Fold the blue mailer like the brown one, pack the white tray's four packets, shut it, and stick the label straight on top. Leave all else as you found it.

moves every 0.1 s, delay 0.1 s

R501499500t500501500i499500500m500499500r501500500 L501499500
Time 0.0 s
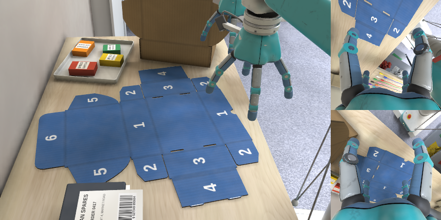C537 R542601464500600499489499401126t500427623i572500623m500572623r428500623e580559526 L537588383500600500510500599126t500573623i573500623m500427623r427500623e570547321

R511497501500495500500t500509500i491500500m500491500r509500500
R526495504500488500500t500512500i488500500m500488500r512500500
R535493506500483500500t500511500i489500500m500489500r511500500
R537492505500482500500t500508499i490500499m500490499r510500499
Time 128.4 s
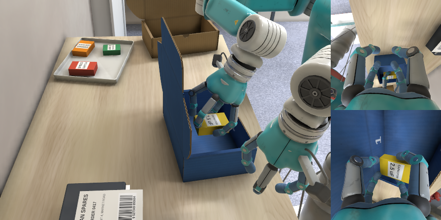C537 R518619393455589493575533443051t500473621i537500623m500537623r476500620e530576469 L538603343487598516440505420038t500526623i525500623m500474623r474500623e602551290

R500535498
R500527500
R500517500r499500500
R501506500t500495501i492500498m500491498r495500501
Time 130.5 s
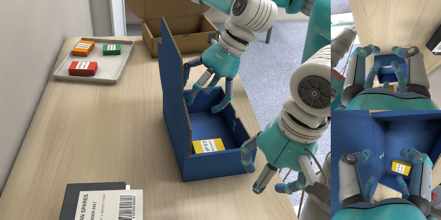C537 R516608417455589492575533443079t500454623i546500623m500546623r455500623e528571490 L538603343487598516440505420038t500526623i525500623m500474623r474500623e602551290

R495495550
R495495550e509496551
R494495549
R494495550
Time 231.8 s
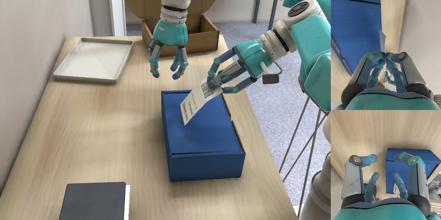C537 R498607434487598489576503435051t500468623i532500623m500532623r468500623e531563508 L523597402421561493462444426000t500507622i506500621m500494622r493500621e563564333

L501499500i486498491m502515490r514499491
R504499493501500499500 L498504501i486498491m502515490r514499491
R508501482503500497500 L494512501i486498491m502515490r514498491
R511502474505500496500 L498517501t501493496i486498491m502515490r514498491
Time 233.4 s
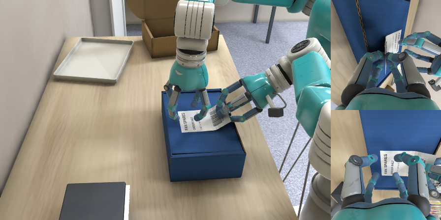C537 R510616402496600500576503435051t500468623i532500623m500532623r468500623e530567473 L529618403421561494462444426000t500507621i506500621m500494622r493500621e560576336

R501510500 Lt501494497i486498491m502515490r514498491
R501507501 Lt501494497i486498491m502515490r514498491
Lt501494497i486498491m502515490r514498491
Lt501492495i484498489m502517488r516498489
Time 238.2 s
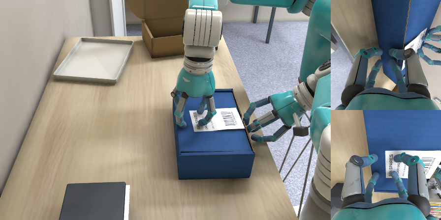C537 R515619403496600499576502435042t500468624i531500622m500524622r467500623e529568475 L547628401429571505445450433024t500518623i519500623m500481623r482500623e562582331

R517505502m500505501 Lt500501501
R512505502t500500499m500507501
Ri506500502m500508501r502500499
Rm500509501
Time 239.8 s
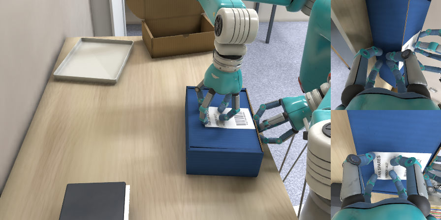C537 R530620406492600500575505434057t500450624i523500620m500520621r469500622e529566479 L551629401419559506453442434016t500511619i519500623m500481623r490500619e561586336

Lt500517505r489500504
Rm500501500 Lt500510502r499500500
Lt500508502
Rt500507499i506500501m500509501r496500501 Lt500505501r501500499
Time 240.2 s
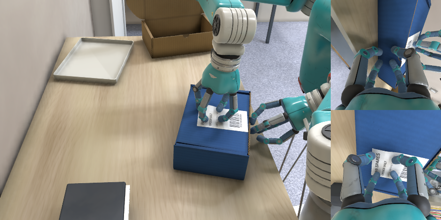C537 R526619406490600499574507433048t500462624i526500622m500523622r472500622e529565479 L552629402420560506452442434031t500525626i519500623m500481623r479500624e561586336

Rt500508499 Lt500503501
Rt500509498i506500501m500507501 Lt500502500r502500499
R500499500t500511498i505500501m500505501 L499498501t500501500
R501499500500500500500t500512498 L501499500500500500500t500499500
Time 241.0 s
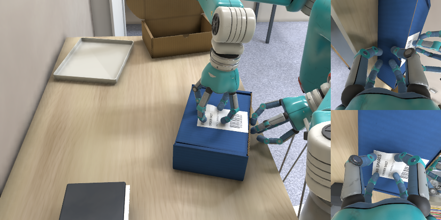C537 R525619406490600499574507433053t500466624i532500623m500533623r468500623e529565479 L552629402420560506452442434028t500523625i519500623m500481623r481500623e561586336

Rt500510497 Lt500497499
Rt500510497 Lt500497499
Ri501500500m500499500
Lr498500501
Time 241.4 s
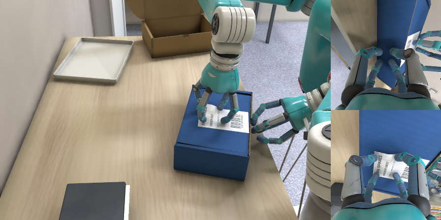C537 R525619406490600499574507433052t500468623i533500623m500533623r468500623e529565479 L552629402420560506452442434025t500519623i519500623m500481623r483500623e561586336

Rt500503498i507500500m500505500r494500500
R502500499t500499498i510500500m500508499r492500500
R501500499t500498499i511500500m500510500 Lr497500501
R500500499t500497500i509500500m500508500
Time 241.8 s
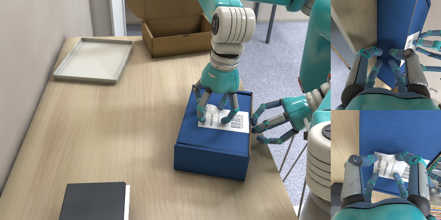C537 R525619406490600499574507433056t500467622i537500623m500537623r463500623e529565479 L552629402420560506452442434024t500519623i519500623m500481623r483500623e561586336

R499500499t500496500i507500500m500502500 Lr497500501
R498500499t500495501i506500500
R498501500t500495501 Lr497500501
Ri502500500m500499500 Lr496500501
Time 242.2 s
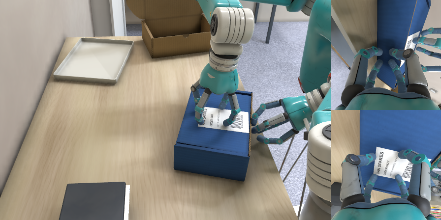C537 R525619405491600499574506433065t500463622i543500623m500541623r461500623e529566478 L552629402420560506452442434024t500519623i519500623m500481623r482500623e561586336

Ri501500501
Ri500500501
Rm500498500 Lr496500502
Ri499500501 L501497500500500498500
Ri498500501m500498500 L502492496500499492500
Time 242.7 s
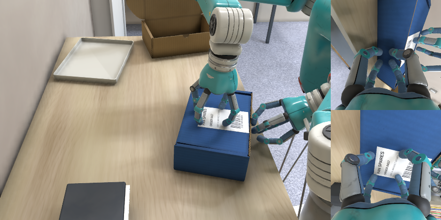C537 R525619405491600499574506433066t500460623i543500623m500540623r461500623e529566478 L552629402421561506451443434024t500519623i519500623m500481623r481500623e561586336

R500499501 L503484491500499488500t500506500i506500500m500494500r490500501
R501495500i497500501m500500501 L501476480500500486500t500515500i514500500m500486500r481500500
R503493500500502500500t500502500i495500500m500498500r502500500 L499471471499500487500t500505500i505500500m500495500r495500499
R506494499500507499500t500504499i494500499m500494499r506500499 L498470466499500488500t500509500i510500500m500491500r494500499e522473454
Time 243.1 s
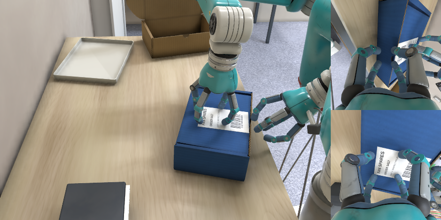C537 R525617405492600500572506431064t500461623i540500623m500539623r461500623e529565478 L552619392436576505441454434042t500528623i527500623m500473623r469500624e565579322

R506496499499512497500t500501500i499500499m500499499r501500500 L497471465499500489500t500513500i514500500m500486500r490500499e527474455
R505498500499514496500i499500500m500500501 L496475463499499490500t500522500i522500500m500478500r481500500
R505501500500513496500t500499501m500502501 L495480461499499491500t500519500i520500500m500480500r481500500
R504506500 L495482460499499492500
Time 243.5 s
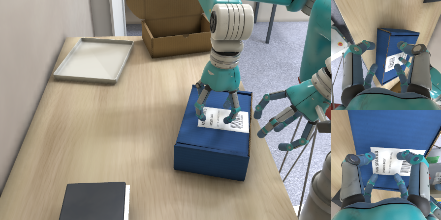C537 R527617405497600500559502419062t500462623i538500623m500538623r462500623e529565477 L551610377447585504436462433078t500547624i545500624m500455624r455500624e578570303

R502509500500502500500 L495482459499498493500
R501507500 L495483459499498493500
R500505501 L494483459499498492500
L493483458499498492500m500499500
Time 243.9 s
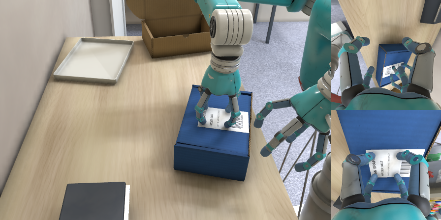C537 R528619404497600500557502418062t500462623i538500623m500537623r462500623e529566477 L549603359457590502433470432089t500551624i551500623m500449623r448500624e594566290

R500503501 L494486463499499493500
R500497501 L497492479
R503492500r500500501
R512491498 L501498501
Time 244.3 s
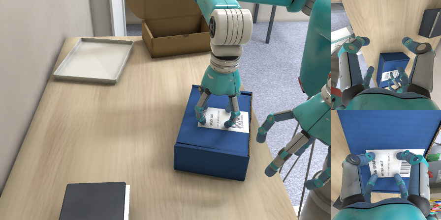C537 R528618404497600500557502418063t500462623i538500623m500538623r462500623e529566477 L547599349463593501432474431089t500551624i551500623m500449623r448500624e601565286

R518496497
R512504498r501500500
R504509500
R501508501
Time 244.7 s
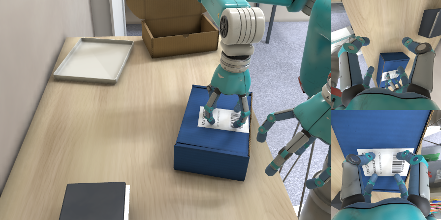C537 R532619404497600500557502418063t500462623i538500623m500538623r462500623e529566476 L547599349463593501432473431089t500551624i551500623m500449623r448500624e601565286

R501505501
R500505500
R500503500
R500496500
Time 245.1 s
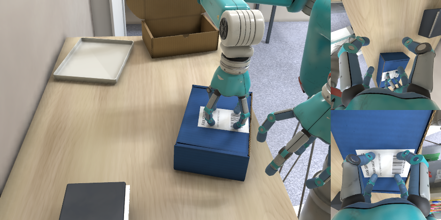C537 R532619404497600500557502418063t500462623i538500623m500538623r462500623e529567476 L548599349462593501432473431089t500551624i551500623m500449623r448500624e600565286

R503491500
R512491498
R518496498e502494495
R512504498 Le502496500
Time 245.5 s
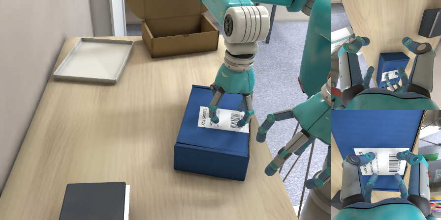C537 R536617403497600500557502418063t500462623i538500623m500538623r463500623e530565475 L547599349463593501432473431089t500551624i551500623m500449623r448500624e600565286

R504510500
R501508501
R500505501
hold
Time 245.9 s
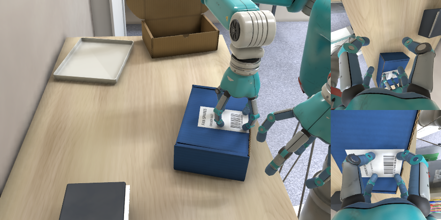C537 R537619403497600500557502418063t500462623i538500623m500538623r463500623e530566475 L548599349462593501432473431089t500551624i551500623m500449623r448500624e601564286

R500503501
R500496501
R501487504501502500500t500505500i495500500m500495500r505500500
R502478512500507500500i495500500
R503474521500511500500t500505500i495500500m500495500r505500500
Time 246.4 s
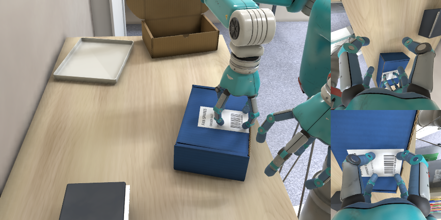C537 R537616404497600501555502417059t500464623i536500623m500536623r464500623e530563477 L547599349463593501432473431089t500551624i551500623m500449623r448500624e601564286

R503472525500513501500t500504499i495500499m500495499r506500499
R502476521499512501500t500501500i499500500m500499500r501500500
R502486512500507500500t500501500i499500500m500499500
R501495504r499500500
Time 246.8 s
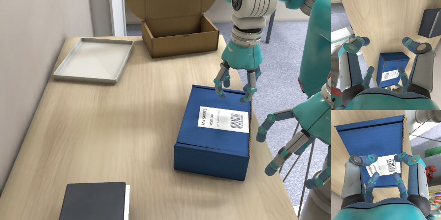C537 R538606413496600500540501408050t500468623i532500623m500532623r469500623e530558485 L547599349462593501432473431089t500551624i551500623m500449623r448500624e601564286

hold
hold
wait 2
L502498500
L503498500
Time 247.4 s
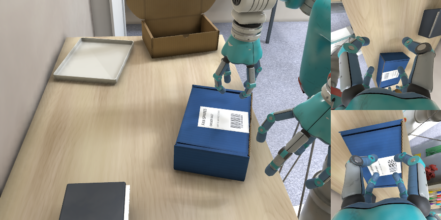C537 R538606414497600501539502408050t500469623i532500623m500532623r468500623e530558485 L547599349463593501432473431089t500551624i551500623m500449623r448500624e601564286

hold
hold
hold
R497499511499508500500
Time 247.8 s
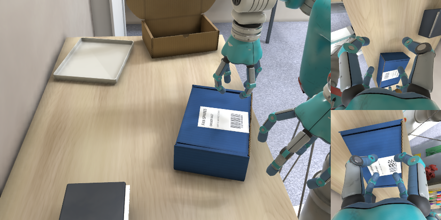C537 R538606414497600501539502408050t500469623i532500623m500532623r468500623e530558485 L548599349462593501432473431089t500551624i551500623m500449623r448500624e601564286

R494499522499516500500e501496524
R493498527500519500500
R493498526500519500500
R493499526500519500500
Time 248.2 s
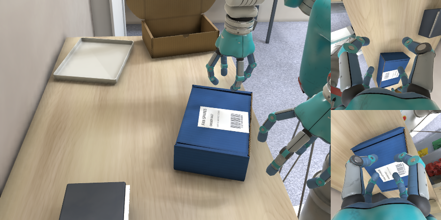C537 R535606424497600501514501401050t500469623i532500623m500532623r468500623e531556496 L548599349463593501432473431089t500551624i551500623m500449623r448500624e601564286

R493499527500519500500
R493499526500519500500
R493499525500518500500
R493498526500518500500
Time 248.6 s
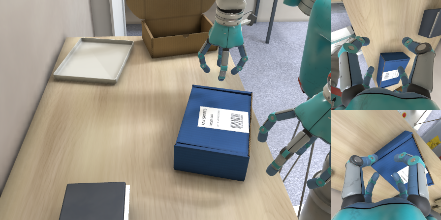C537 R531606435498600501485501401050t500469623i532500623m500532623r468500623e533556507 L548599349463593501432473431089t500551624i551500623m500449623r448500624e601564286

R493498526500519501500
R493499526500519501500
R493499526500519500500
R492499526499519500500
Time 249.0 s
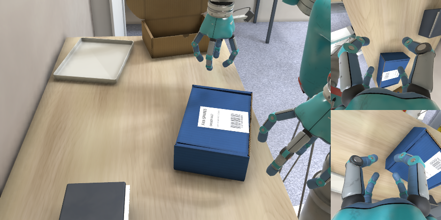C537 R528606447498600502458500409050t500469623i532500623m500532623r468500623e537556518 L548599349463593501432473431089t500551624i551500623m500449623r448500624e601564286

R492499526499518500500e512497522
R493499526500518500500
R494498526500519500500
R493499526500519500500
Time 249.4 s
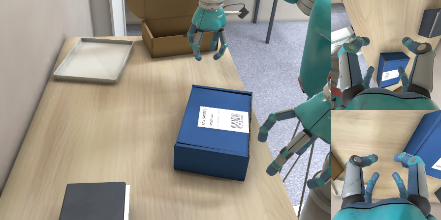C537 R524606458498600501434500425050t500469623i532500623m500532623r468500623e542555528 L548599349463593501432473431089t500551624i551500623m500449623r448500624e601564286

R492499526500518500500
R493498526500518500500
R493498526500519500500
R493498526500519500500
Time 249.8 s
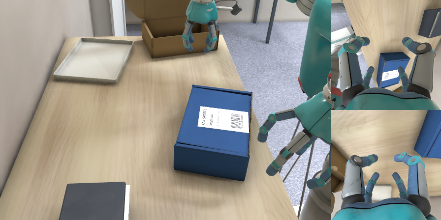C537 R521606469499600501415500447050t500469623i532500623m500532623r468500623e548556536 L548599349463593501432473431089t500551624i551500623m500449623r448500624e601564286

R493499525500519500500
R493499525500519501500
R492499526500518501500
R493498526500518500500
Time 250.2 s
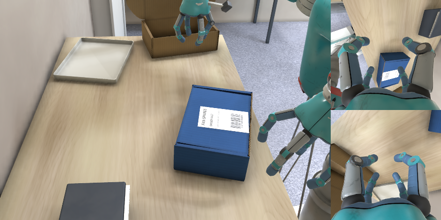C537 R517606481499600501404499473050t500469623i532500623m500532623r468500623e554556543 L548599349463593501432473431089t500551624i551500623m500449623r448500624e601564286

R493499526500519500500
R493499526500519500500
R493499526500519500500
R493498525500518500500
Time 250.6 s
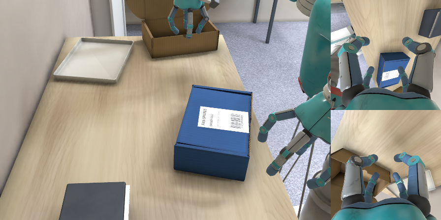C537 R513606494500600501400500505050t500469623i532500623m500532623r468500623e560557548 L548599349463593501432473431089t500551624i551500623m500449623r448500624e601564286

R493498525500518500500
R493499526500519501500
R492499526500519501500
R492499526500518500500
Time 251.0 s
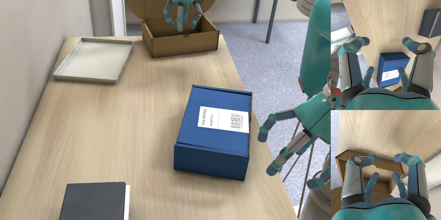C537 R510606503500600501405499530050t500469623i532500623m500532623r468500623e564557551 L548599349462593501432473431089t500551624i551500623m500449623r448500624e601564286

R493501525500518500500
R495510520500515500500
R497517514500510500500e505500503
R498513508500505500500
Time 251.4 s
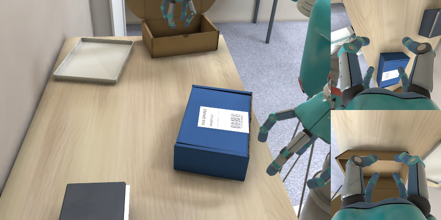C537 R507611512500600501413500550050t500469623i532500623m500532623r468500623e567558553 L548599349463593501432473431089t500551624i551500623m500449623r448500624e601564286

hold
hold
hold
R502509499
R502518498
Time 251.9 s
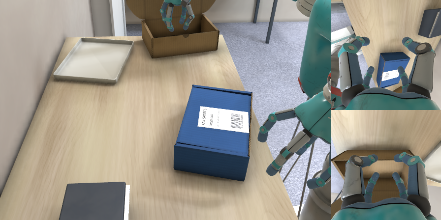C537 R507613513500600501414500551050t500469623i532500623m500532623r468500623e567558553 L548599349462593501432473431089t500551624i551500623m500449623r448500624e601564286

R502522499
R501521499
R501521498
R502520498t500504500i496500500m500496500r504500500
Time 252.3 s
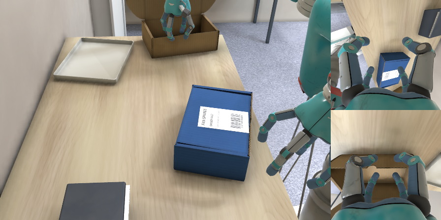C537 R507623512500600501414500551050t500469623i532500623m500532623r468500623e566560554 L548599349462593501432473431089t500551624i551500623m500449623r448500624e601564286

R502513500t500505500m500495500
R501504500t500505500i496500500r505500500
Rt500505500i496500500m500495500r505500500
Rt500505500i496500500m500495500r505500500
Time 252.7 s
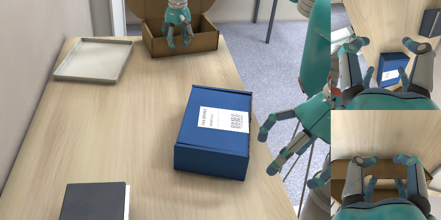C537 R508627512500600501414500551041t500474623i528500623m500527623r472500623e566561554 L548599349463593501432473431089t500551624i551500623m500449623r448500624e601564286

Rt500505500i496500500m500495500r505500500
Rt500505500i496500500m500495500r505500500
Rt500505500i496500500m500495500r505500500
Rt500505500i496500500m500495500r505500500
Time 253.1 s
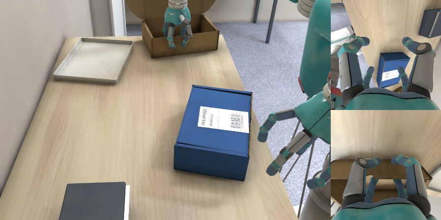C537 R507627512500600501414500551028t500481623i523500623m500521623r478500623e566561554 L548599349463593501432473431089t500551624i551500623m500449623r448500624e601564286

Rt500505500i496500500m500495500r505500500
Rt500505500i496500500m500495500r505500500
Rt500505500i495500500m500495500r505500500
Rt500505500i495500500m500495500r505500500
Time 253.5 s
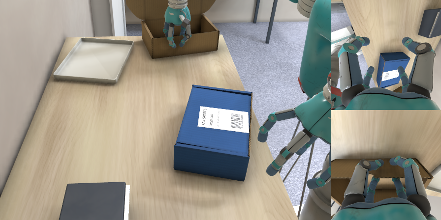C537 R507627512500600501414500551018t500486623i519500623m500517623r483500623e566561554 L548599349463593501432473431089t500551624i551500623m500449623r448500624e601564286

Rt500505500i495500500m500494500r506500500
Rt500505500i495500500m500494500r506500500
Rt500505500i495500500m500494500r506500500
Ri495500500m500494499
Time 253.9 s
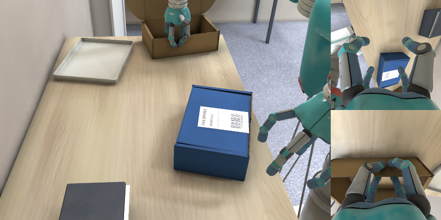C537 R507627512500600501414500551007t500491624i514500623m500512624r488500624e566561554 L548599349463593501432473431089t500551624i551500623m500449623r448500624e601564286

R503499500500497500500t500500499i495500500m500499499r501500499
R508498500500490500500i495500500
R512498499500484500500i494500500
R514498500500482500500t500503499i497500499m500495498r505500498
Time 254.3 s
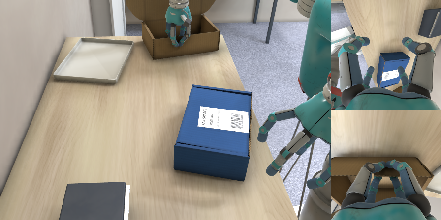C537 R510627512500600501409500542007t500491623i509500624m500511624r488500624e568561555 L548599349463593501432473431089t500551624i551500623m500449623r448500624e601564286

R514499500500481500500t500509496i489500493m500485493r514500493
R514499501499481500500t500515491i481500486m500477486r522500487
R514498502499482500500t500518488i477500482m500474482r523500484
R514498504500482500500i478500484r521500486
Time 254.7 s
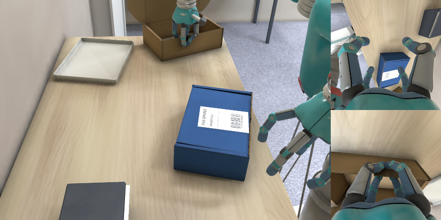C537 R515627512500600500401500515003t500492623i507500623m500509623r492500622e572560557 L548599349463593501432473431089t500551624i551500623m500449623r448500624e601564286

R513498504500482500500m500476483
R513498505500482500500
R513499506500482500500
R512499507500482500500
